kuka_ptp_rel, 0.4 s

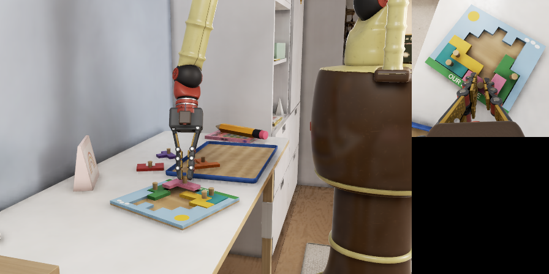R joints -30 55 9 101 -112 -26 33, 469 379 59, -15 38 -91, 93 38 1, 12. Torso joints 249. Camera -53 1347 400, 42 -88 -22, -91 -42 -1

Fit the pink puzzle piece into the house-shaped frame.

PTP_REL {A1 -0.15, A2 0.06, A3 0.27, A4 -0.11, A5 0.87, A6 -0.32, A7 -0.66}
GRIP(6.9)
